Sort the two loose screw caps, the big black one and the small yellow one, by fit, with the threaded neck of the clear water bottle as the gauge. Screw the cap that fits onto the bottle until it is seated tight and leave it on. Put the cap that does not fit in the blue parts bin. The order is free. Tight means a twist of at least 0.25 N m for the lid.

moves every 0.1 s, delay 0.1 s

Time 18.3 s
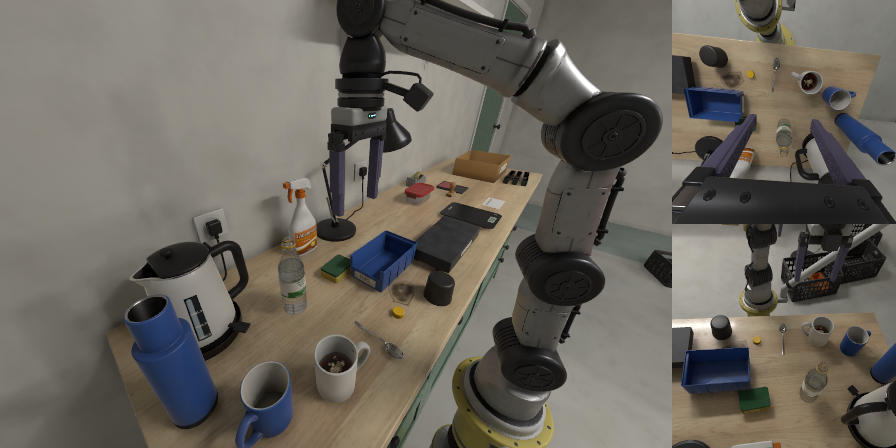C528 R508543345500600500433500425080e571510324

hold
R504504502
R511510506
R520517511
R528523516
R534528520
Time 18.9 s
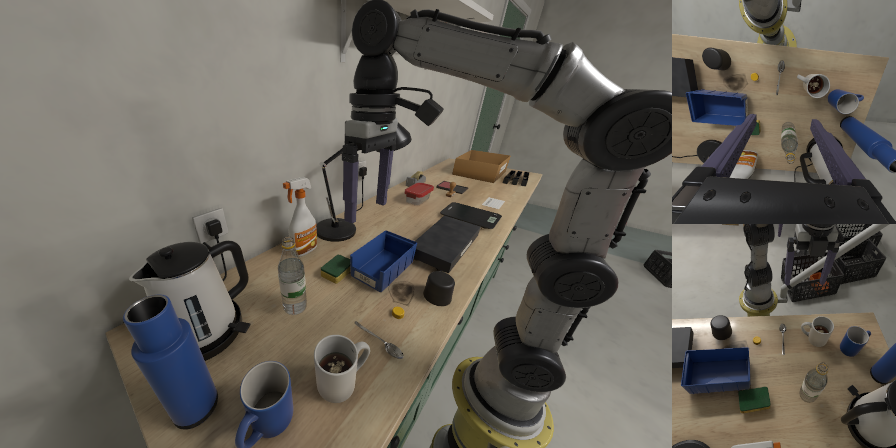C528 R515549349500600500433500425080e577509322

R538532522500501500500
R541535523
R542535524
R542535524
R541535524
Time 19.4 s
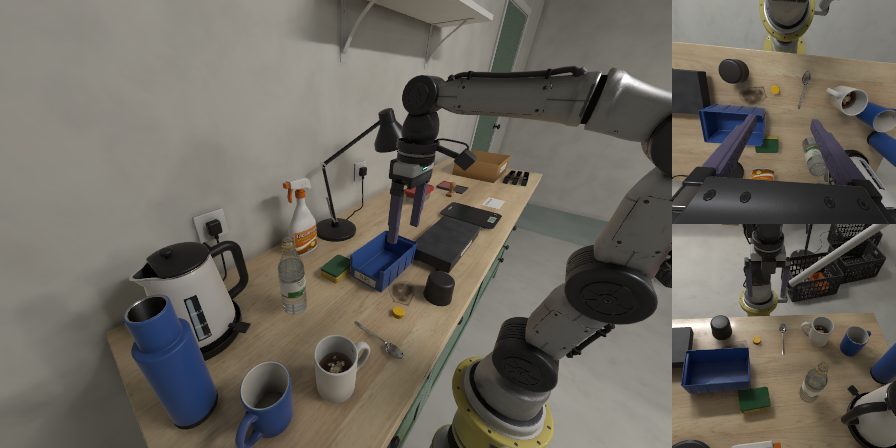C528 R537567362499600499433499426080e590510314

R541535524
R542535524501501499500
R542535524
R541535524
R535534521
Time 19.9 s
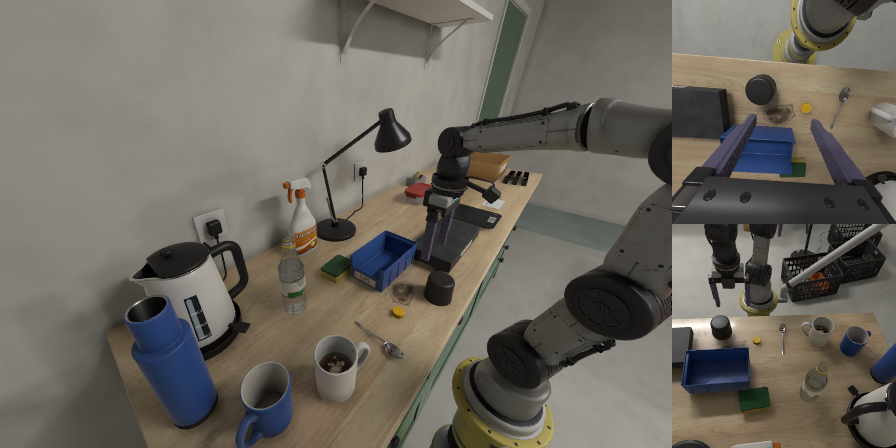C528 R560587374499600499432499427080e589511308

R528533517
R519529512
R510523507
R504516503
R502510501
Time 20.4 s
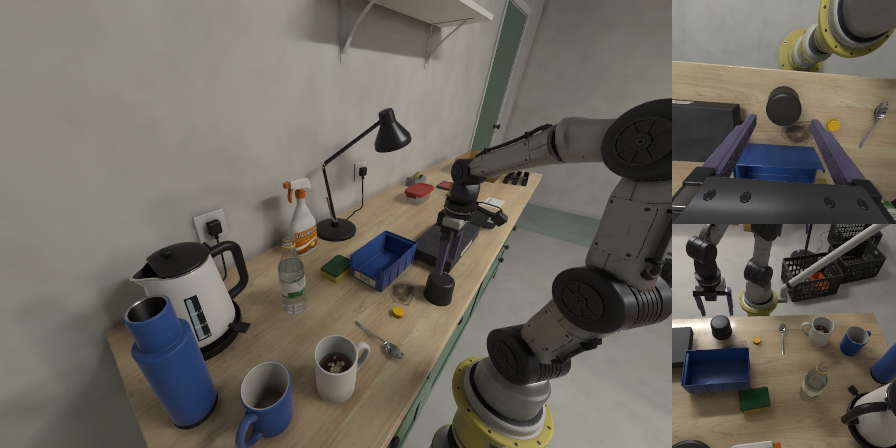C528 R571604381500600500432500427080e584511316

R500506500
R500504500
R500502500
hold
hold
R500507500
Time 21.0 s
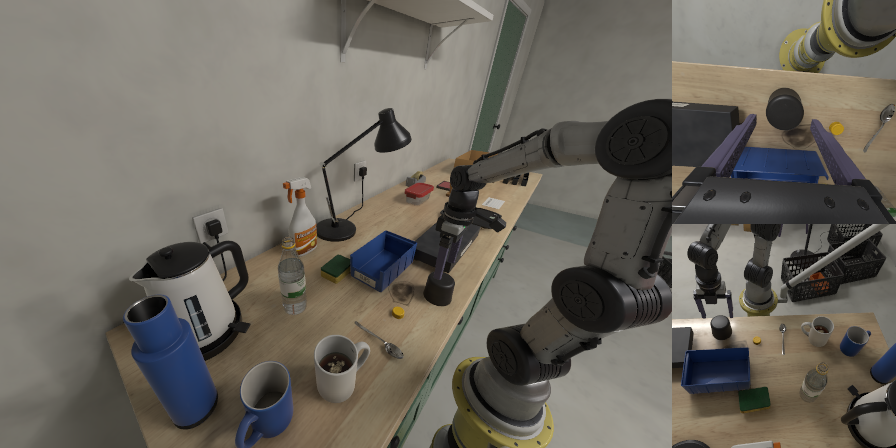C528 R571606381500600500432500427080e584511317

R500516499
R500523499
R499526499
R499525499
R500523500
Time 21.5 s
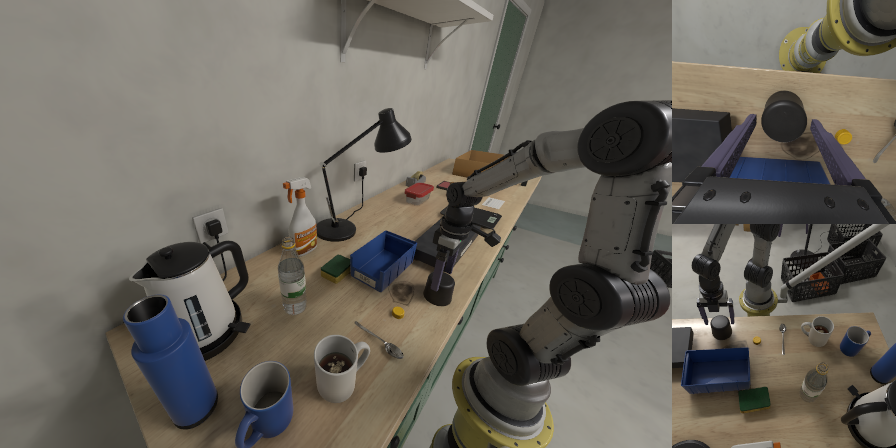C528 R571618381500600500432500427080e583512323

R500518500
R500514500
R500508500
hold
hold
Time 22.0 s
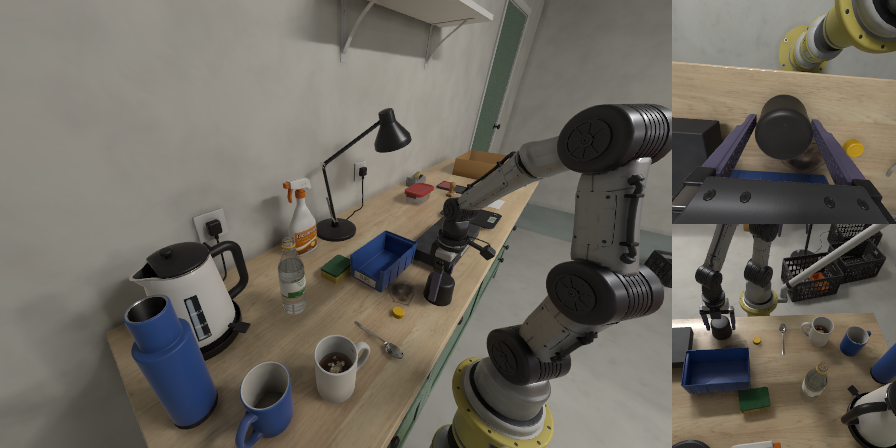C528 R571624381500600500432500427080e582513327

R500499500500500500492
hold
R500500500500500500492
hold
hold
R500500500500500500492
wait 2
R500490500
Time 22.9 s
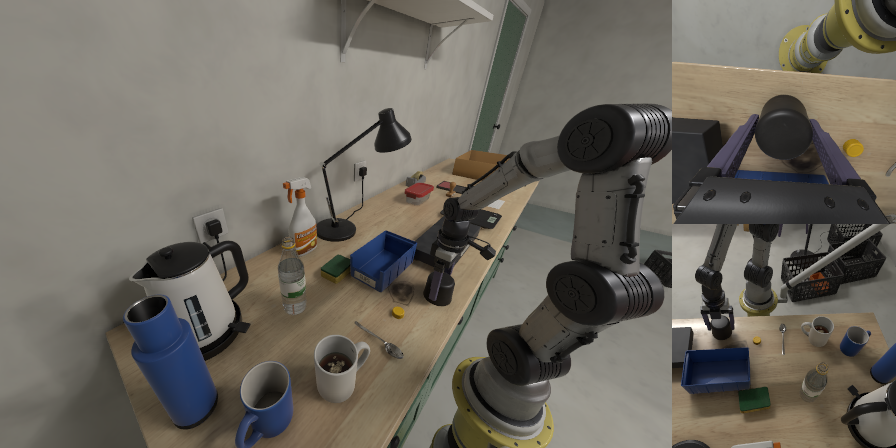C528 R571624381500600500432500427073e582513327

R500478500
R500466501
R499457501
R495452505
R489455511
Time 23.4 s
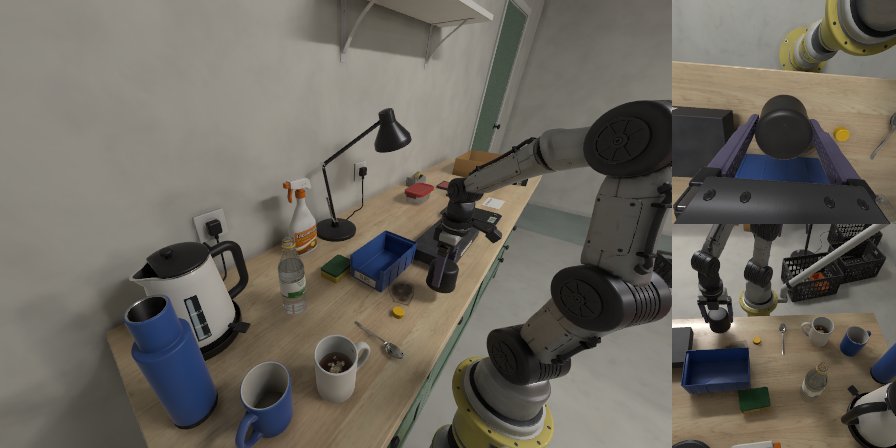C528 R571610381500600500432500427073e584511318

R478469521
R468484531
R463495535
R462500536
R461501537
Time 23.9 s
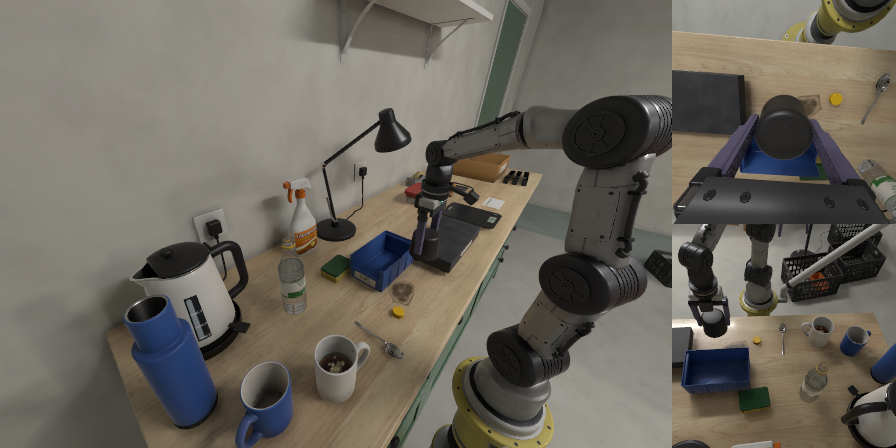C528 R556595396501600500432500427073e578512333

R462503536
R468516531
R476531524
R487542513
R496545504
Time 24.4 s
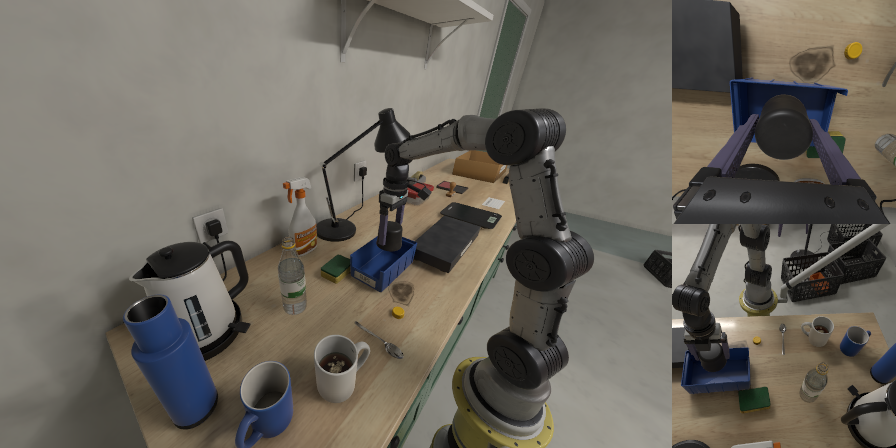C528 R539602412500600499432500427073e569517349

R500539500
R500529499
R500520499
R500514500
R501507500
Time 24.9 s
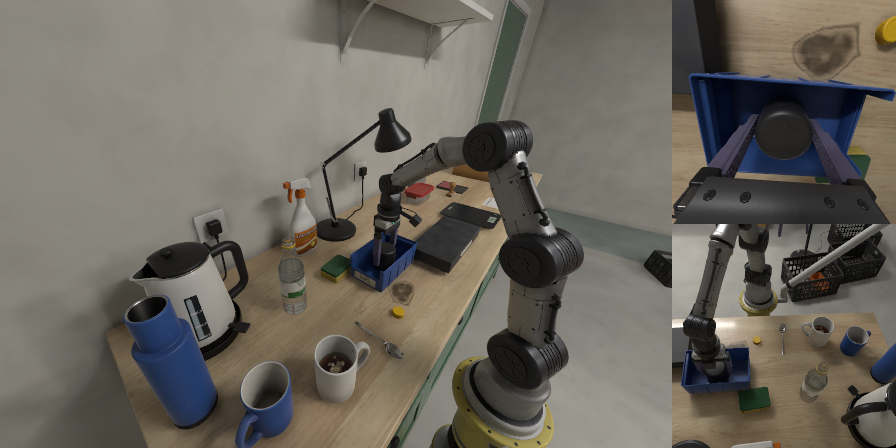C528 R538621413500600500432500427073e565521356

hold
hold
hold
R500500500500500500510
hold
hold
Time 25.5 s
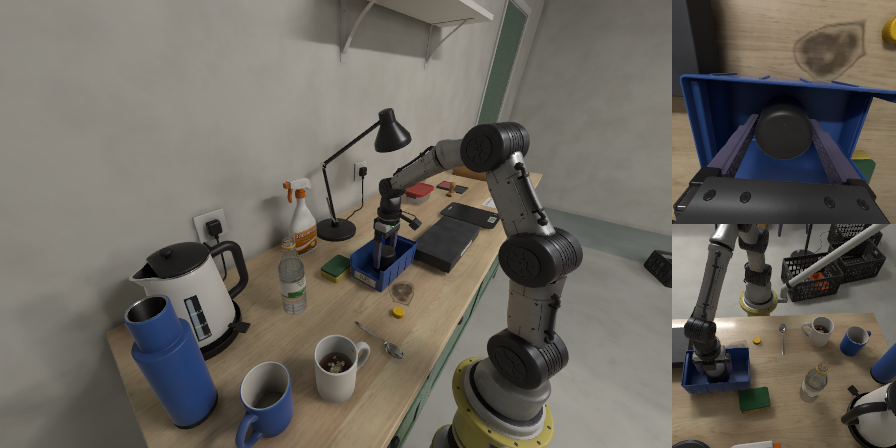C528 R538623413500600500432500427080e565522357

hold
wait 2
R500490500
R500479500
R500467500
R500458499500499500500
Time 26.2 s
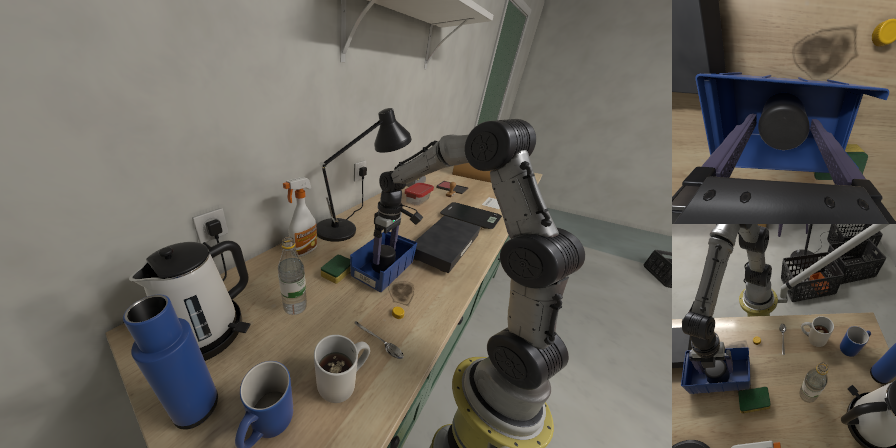C528 R538614413500600500432500427080e567519354

R500457492500492500500
R500464484500483500500
R501479477500476500500
R501495473499472500500
R501502471499471499500
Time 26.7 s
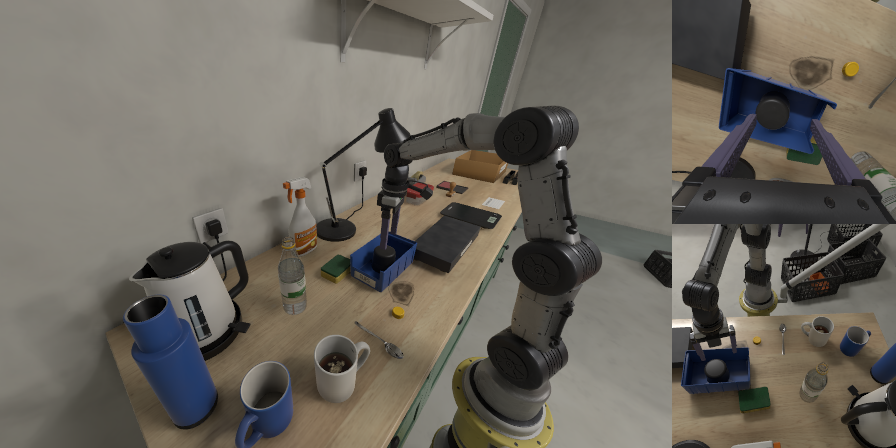C528 R539599405500600500456500410080e571515344

R501503471500470500500
R502504471500470500500
R502504471500470500500
R501504472500470500500
R501504472500471500500
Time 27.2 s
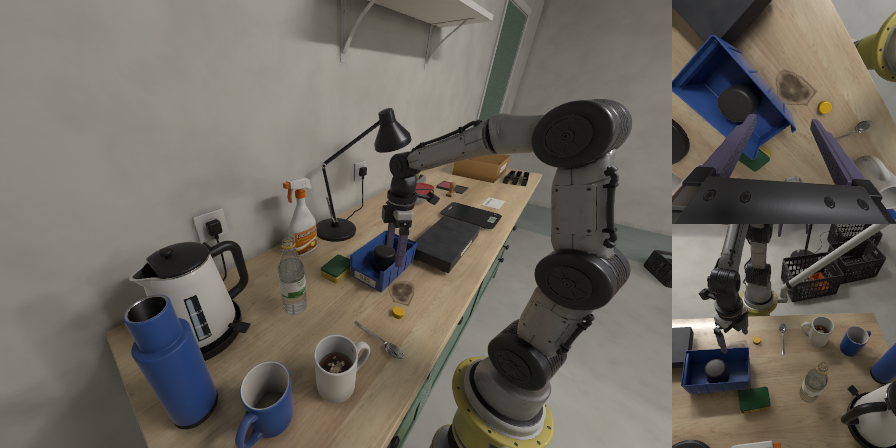C528 R539601388500600501512501401080e576512332

R501504471499471500500
R501505471499470500500
R501508472500470500500
R501513473500471500500
R501520476499475500500
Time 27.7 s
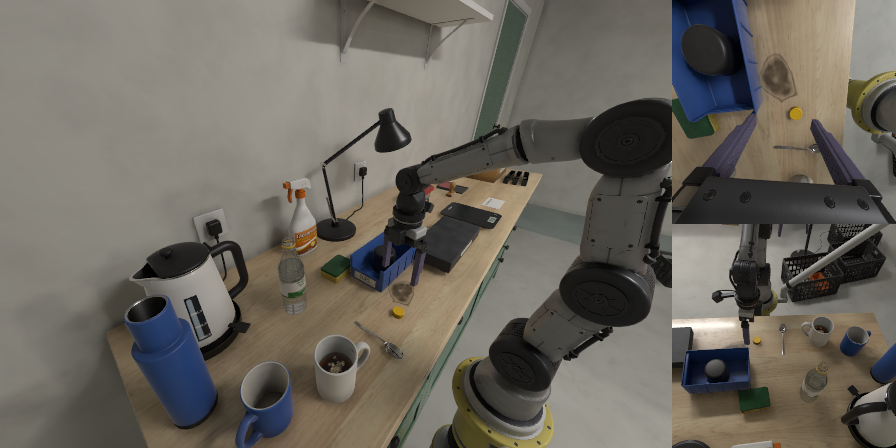C528 R540605372500600501564500423080e581511322

R501526481499481500500
R501524488500489500500
R501520494500495500500
R500514498500498500500
R500509500
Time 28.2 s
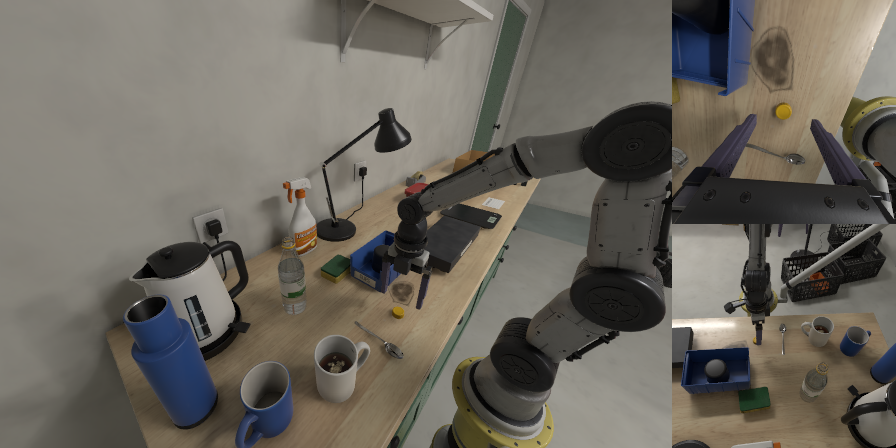C528 R540617365500600500582500442080e582512321

R500505501
R500503500
hold
hold
hold
R500507500500500500464
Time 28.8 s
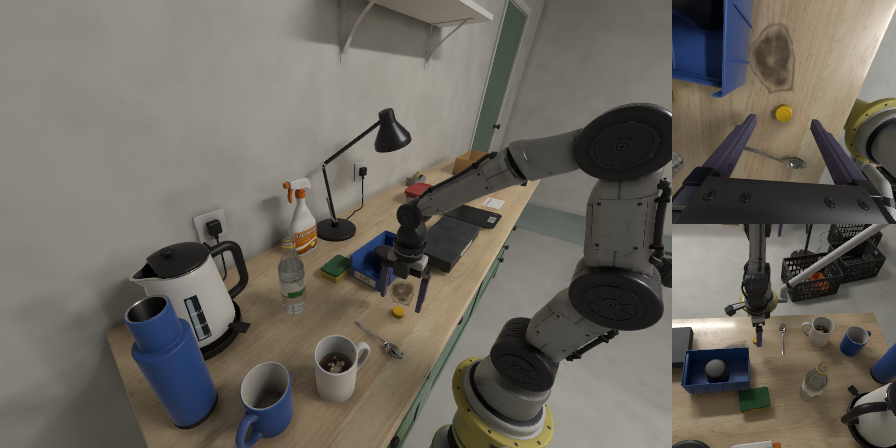C528 R540619365500600500582500443080e580513323

R501515500
R501517500e491499510
R500515500
R500512500
R500510500
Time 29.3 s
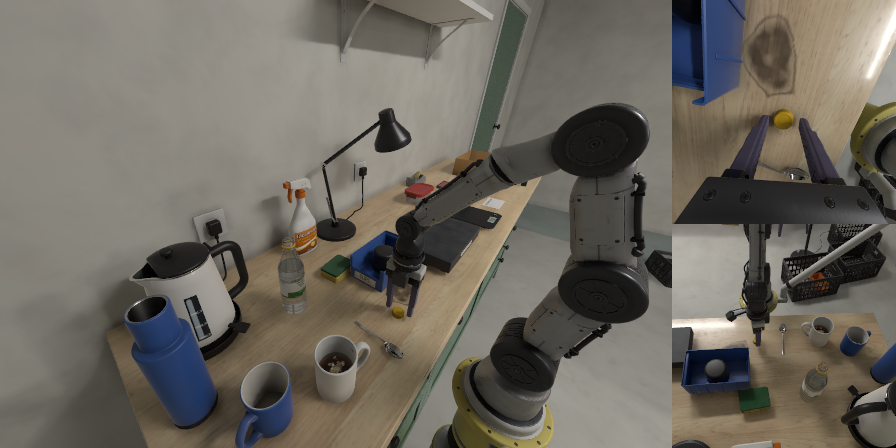C528 R540627365500600500582500443044e576513327

R500506500
R500503500
R500502500
hold
hold
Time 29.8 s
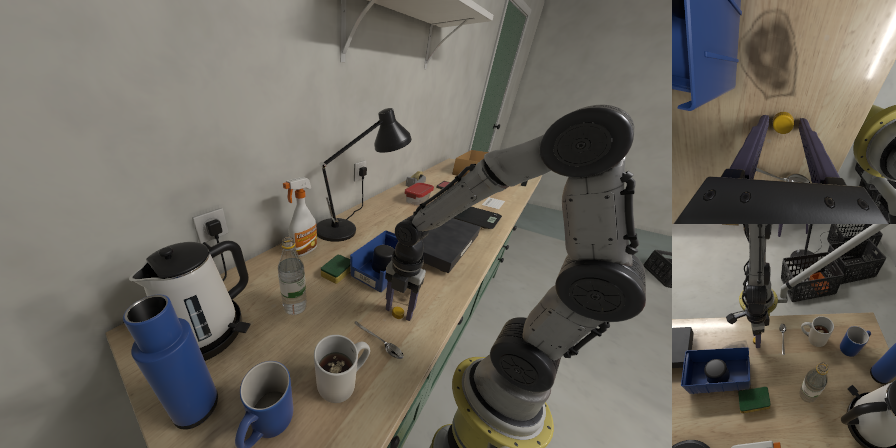C528 R540629365500600500582500443044e575514328

hold
R500500500500500500460
R500500500500500500460
R500500500500500500460
R500500500500500500469
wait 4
R500490500500498500500
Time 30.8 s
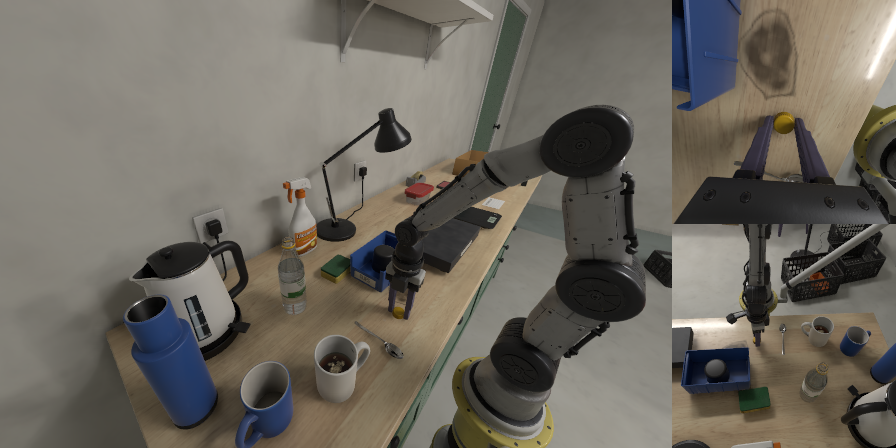C528 R540629365500600500582500443031e575514328

R500478500500495500500
R497466500500492500500
R492458501500488500500
R482452502501482499500
R471452502503476499500
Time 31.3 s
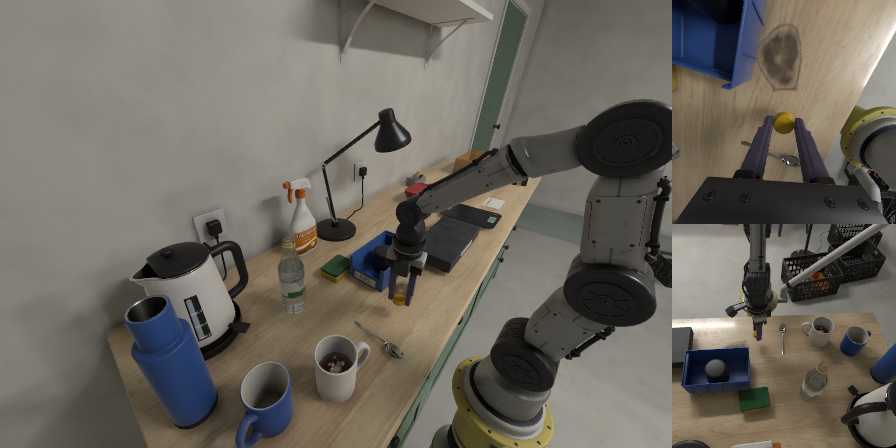C528 R539615365500600501588500453031e581512322

R462456503504473499500
R455461504504471499500
R453464504504470500500
R452464504504470501500
R452464504504471501500
